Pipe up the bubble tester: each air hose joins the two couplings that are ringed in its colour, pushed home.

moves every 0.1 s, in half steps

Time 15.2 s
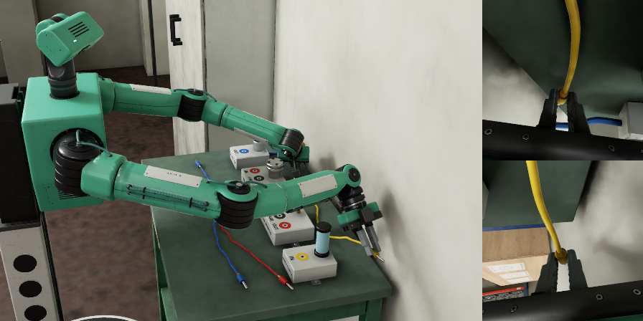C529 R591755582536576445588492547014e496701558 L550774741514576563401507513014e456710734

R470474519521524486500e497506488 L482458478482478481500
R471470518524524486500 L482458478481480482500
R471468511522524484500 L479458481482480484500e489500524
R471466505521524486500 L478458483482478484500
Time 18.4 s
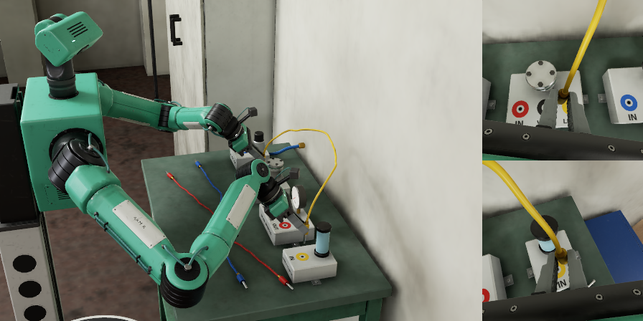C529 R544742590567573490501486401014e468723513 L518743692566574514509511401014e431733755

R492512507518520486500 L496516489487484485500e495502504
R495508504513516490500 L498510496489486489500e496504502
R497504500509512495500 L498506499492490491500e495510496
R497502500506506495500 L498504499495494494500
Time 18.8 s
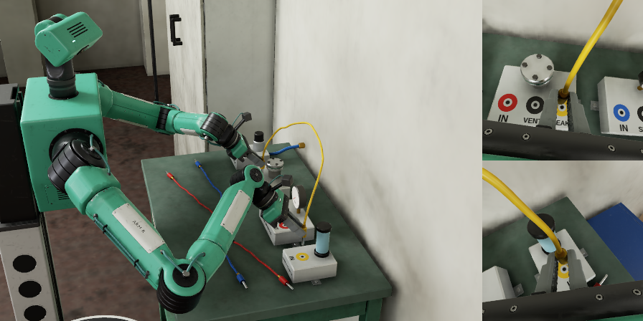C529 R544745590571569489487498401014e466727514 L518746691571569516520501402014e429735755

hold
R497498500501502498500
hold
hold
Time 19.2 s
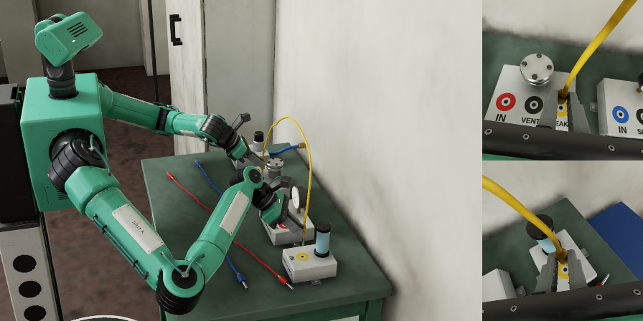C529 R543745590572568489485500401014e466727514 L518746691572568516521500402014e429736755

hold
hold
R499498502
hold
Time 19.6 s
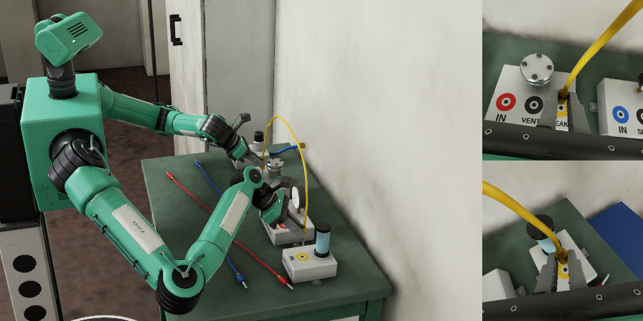C529 R544745590572568489485500401014e466727514 L518746691572568516521500402014e429736755

hold
hold
hold
hold
R498514506 L499510494
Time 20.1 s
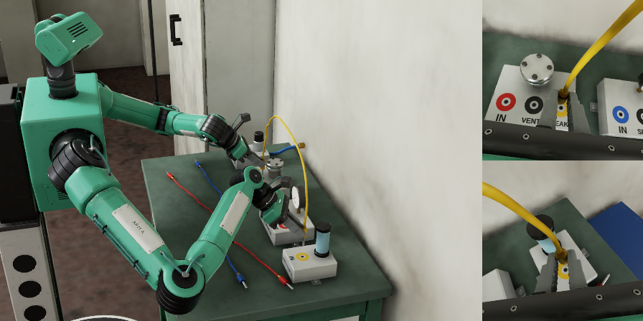C529 R544745590572568489485500401014e466727514 L518746691572568516521500402014e429736755

R497530510 L502522491
R497540508 L502530491
R496538505 L502530494497500500500
R498530503 L500522497
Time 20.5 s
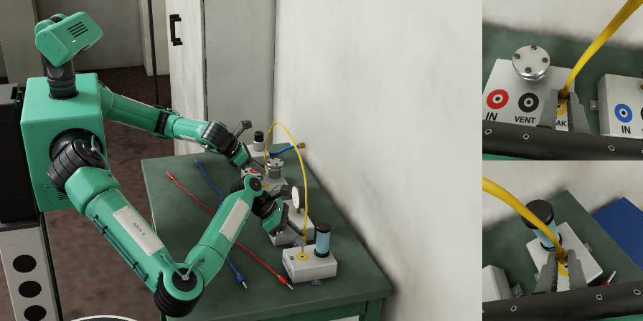C529 R543754592572568489485500401014e464731515 L519752689571568516521500402014e428738753

R499518502 L497516500
R497514500 L496514502e500496503
R497512500 L497512500e501492506
R497506500 L499506502e502494501
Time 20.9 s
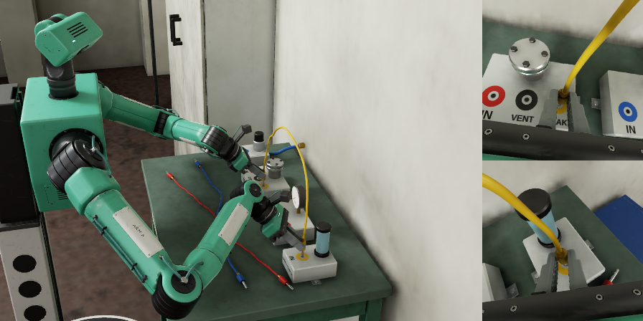C529 R544758592572568489485500401014e463732515 L519756689572568515521499402014e427738754

R496500502
hold
L497498500
hold
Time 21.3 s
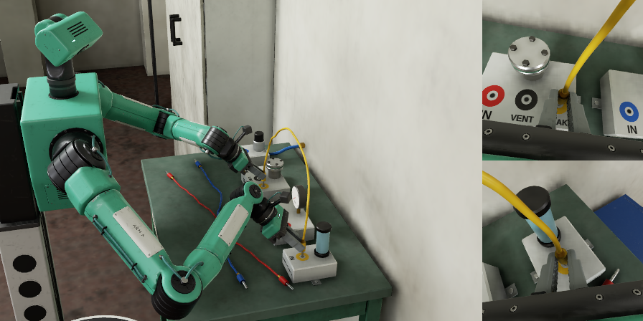C529 R544758592572568489485500401014e463732515 L519756689571568515521499402014e427738754

hold
hold
R496510502 L497512500e503494502
R496524502 L497524500e504486508
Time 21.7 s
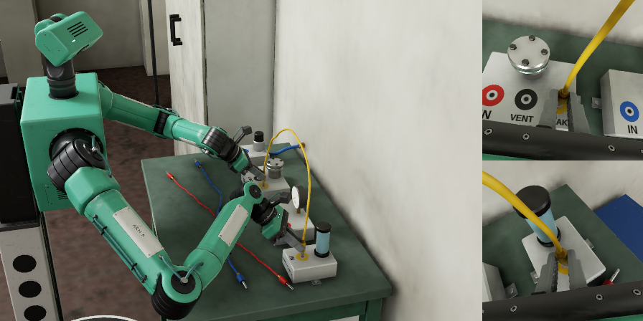C529 R544759592573568489485500401014e463733515 L519757689572568515522499402014e428738754

R496530502500498500500e502492497 L497530500e504484511
R498538503e509480495 L499538502500500503500e504486508
R499542502e511480496 L497542500e505486506
R498552503e511484499 L498552499e505488506
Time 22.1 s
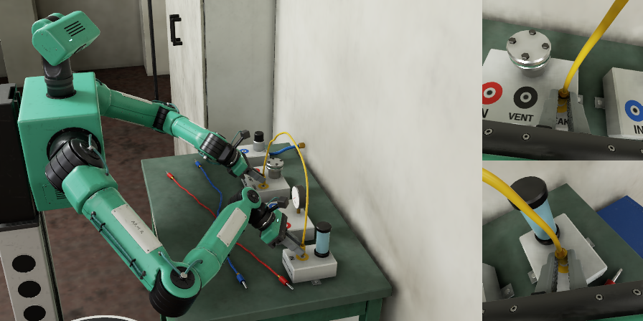C529 R544762592575565489486500401014e464729514 L519760689574565516522500402013e429733757

R498554503e510486500 L498558499e505492504
R498546503e509490502 L498548499e505492504
R498548503e503500502
Re500506503
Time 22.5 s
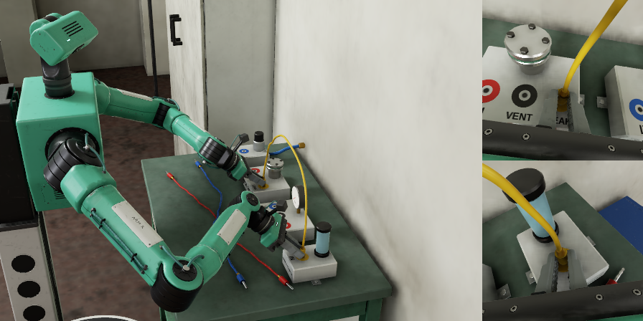C529 R544764592576564489485500401014e466725513 L519763689575564517522500402014e430730758

hold
hold
hold
hold
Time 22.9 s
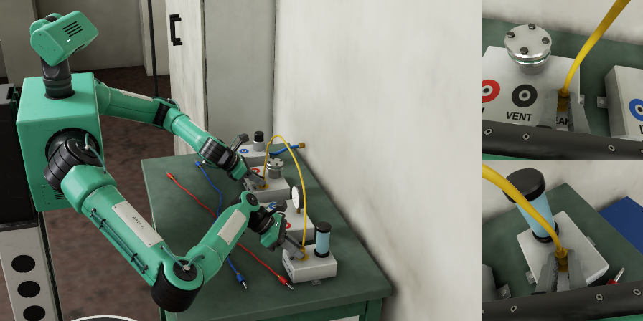C529 R544764592576564489485500401014e466725513 L519763689575564517522500402014e430730758

hold
R498532503 L498530499
R498516503 L498514499
R496504505 L497502498
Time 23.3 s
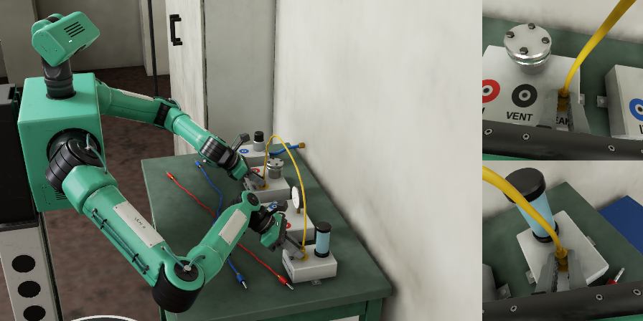C529 R544764592575565489485500401014e466725513 L519763689573566516522500402014e430730758

R496494505 L497494498
R496492505 L497492498
hold
hold
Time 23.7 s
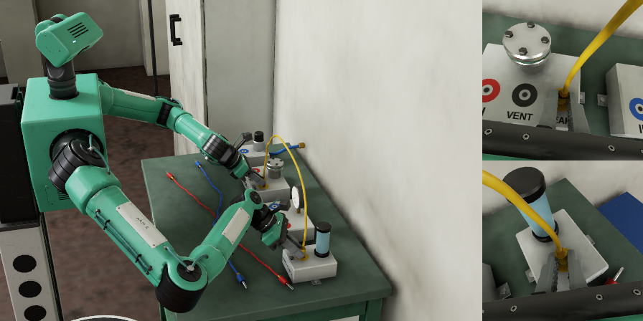C529 R544764592573568489485499401014e466724512 L519763689571569516522500402013e431729758

hold
hold
R495492504502500501528 L496492499500500497529
hold
hold
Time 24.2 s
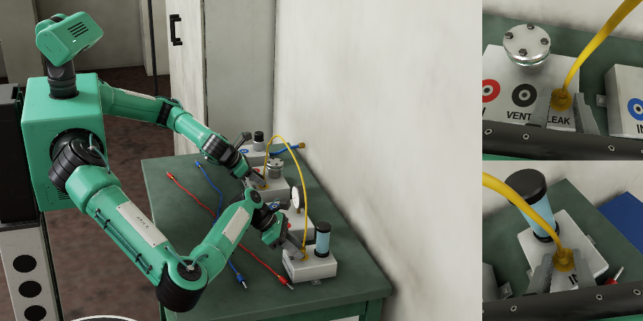C529 R543763592573568489485500401040e467724512 L519761689571568516522500402041e431729758

R499500502500500500500 L499500502
hold
R494496501496496502500 L494496501502504504500
R486486502492490507500 L486488499504506508500
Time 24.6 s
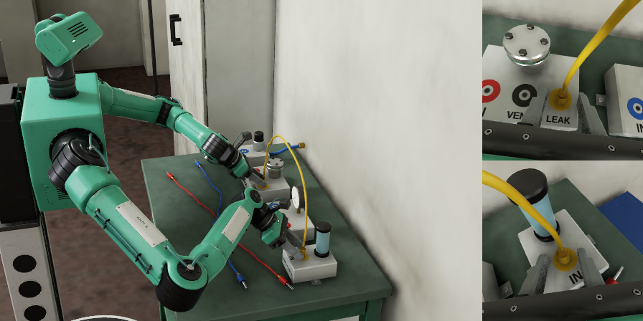C529 R543763592572568489487499401042e467724512 L519761689571569515521501402042e431728758

R478478503487484510500 L477480500506510512500
R472476504482480514500 L470476502509514517500
R471476505479478517500 L468476508511516521500
R468478505479476517500 L467480510510516523500
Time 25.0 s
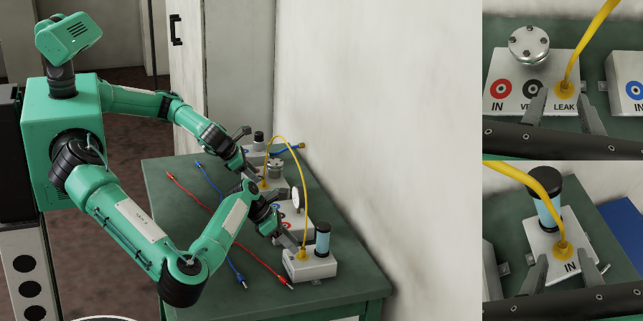C529 R538758593566574490502485401042e468719511 L513757689563577514511509401042e432723761

R466480504479476517500 L466482514511516521500
R466480504479476517500 L464484517511516521500
R468484503479476517500 L463488522511516521500
R468488503479476517500 L463490525511516521500
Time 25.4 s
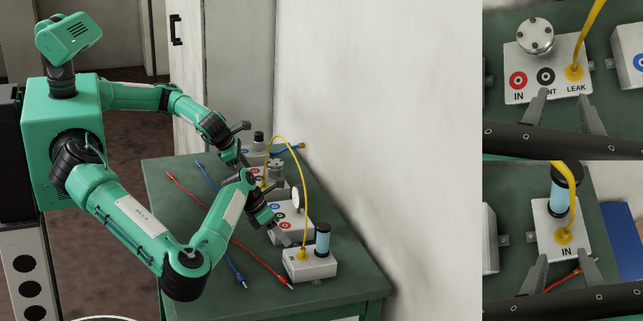C529 R531754593559580490523471407042e470715511 L506753693551585513496518402042e431716765

R468488503479478517500 L464492527511516521500e495470516
R466490501479478517500e514480508 L464492527511516521500
R466492501479476517500 L464494530510516523500
R466492501479476517500 L464494530510516523500
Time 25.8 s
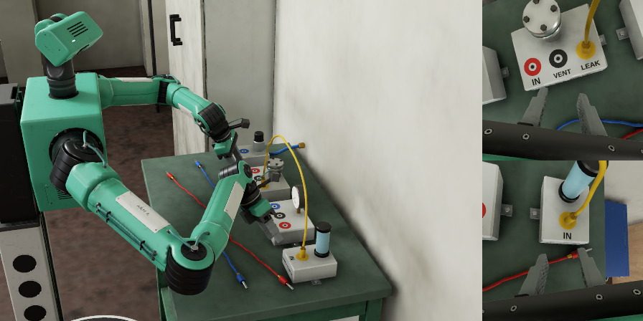C529 R524752593550585486544461419042e472710511 L498752699538591515480524405042e429710769

R467494500479476517500 L463496535511516521500
R467496500479478517500 L463496535511516521500
R467496500479478517500 L462498536511514521500
R469496501479476517500 L462500536511514521500
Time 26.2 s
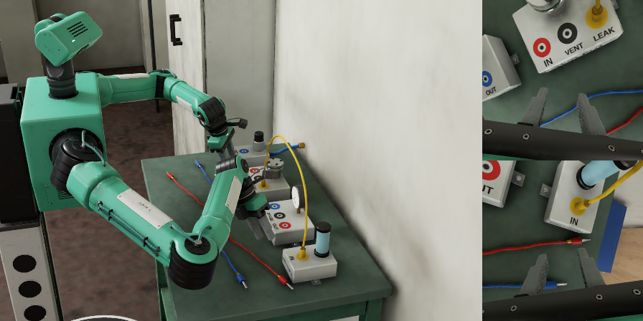C529 R517752593542589481562456435042e474708513 L490751706524595519464527410042e426706773

R469498501479476517500 L465500536511516521500
R468498498479476517500 L463500537513516523500
R468498498479476517500e516482515 L463500537513516523500
R468500498479476517500e519472515 L465500539511516521500e489478511
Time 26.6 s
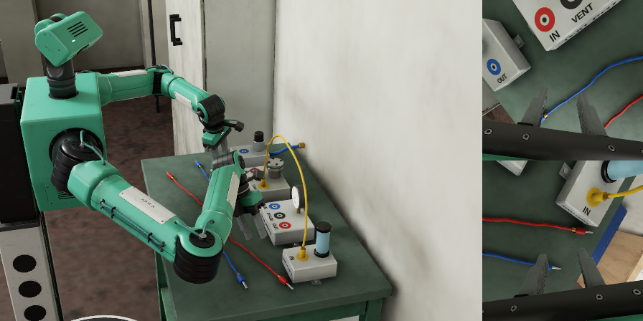C529 R510751593535590473579457456042e477706516 L482752714511596525449527418042e423703776

R471500498478478516500e519468518 L466502537511516521500e493462515
R472500496478478516500e521466519 L466502537511516521500e494456511
R474502498479476517500e519464518 L467504535511516521500e495460509
R474502498481476518500e518466519 L469504534511516521500e498462506
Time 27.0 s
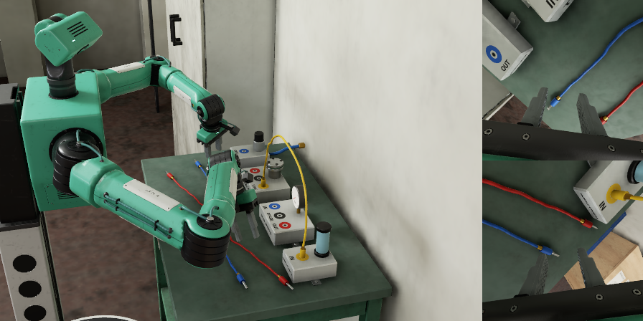C529 R504752592529589464590462478042e481698520 L475752723499594533435524428042e421695779

R475502496479478517500e518466522 L469504534511514521500e501460506
R476504494479478517500e519466525 L470504535511514521500e502464501
R478506496479476517500e518468526 L473506532511516521500e506470499
R481508495481476515500e518466526 L474508530511516521500e510464497
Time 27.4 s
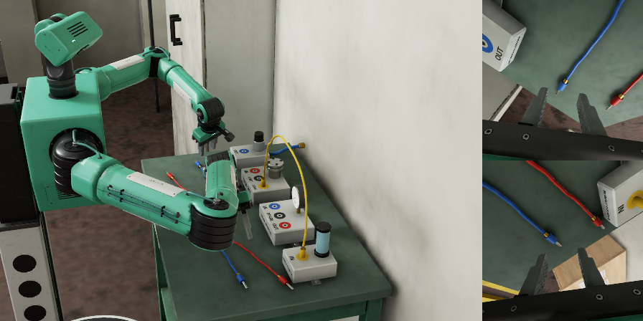C529 R500753591525586455596472501042e485690524 L469754730488590542423518439042e420686780

R484510495481476515500e518468529 L476510527511516521500e515466491
R485510493479476517500e518466532 L479510524511516521500e517470488
R489512491479478517500e519466535 L480512522510516523500e518474486
R492512491479478517500e517466534 L483512522511516521500e518486486
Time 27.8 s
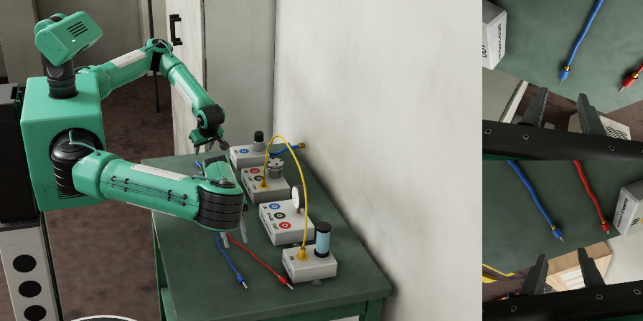C529 R497756590524581446597486522042e489683531 L464757736479583551414508450042e423679778

R493512492482480514500e515468537 L486512517509514517500e517498488
R496512495486484512500e511472534 L491512511509510515500e519502489
R499508494490488510500e509478525 L494508508507508511500
R499506494494492505500 L498504503504506508500
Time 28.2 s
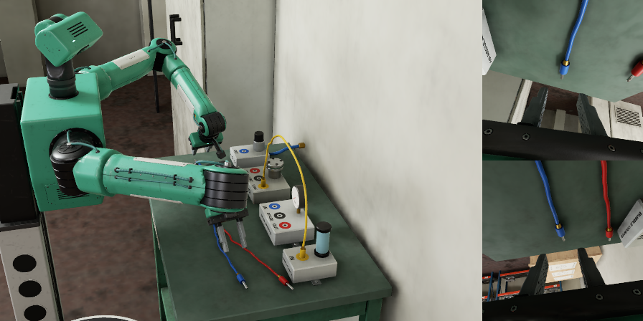C529 R497759588524576440593499536042e491676538 L462760739474577558409501458042e426679775

R497504498496496502500 L497502500
hold
hold
hold
hold
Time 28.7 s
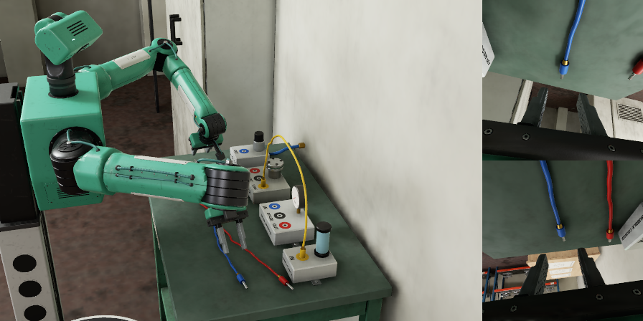C529 R496759588524576439593500537042e492676539 L462760739473576559409500459042e427679775

hold
hold
R500500497 L500500497
hold
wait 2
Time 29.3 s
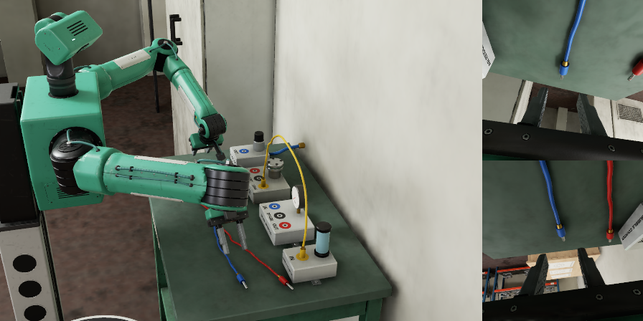C529 R497760588524576439593500537042e491676538 L462760739473576559409500459042e427679775

R500516490500498500500 L495516506
R506534479 L493534512500498500500
R511550470502498501500 L491550518
R511560466 L490558523501498498500
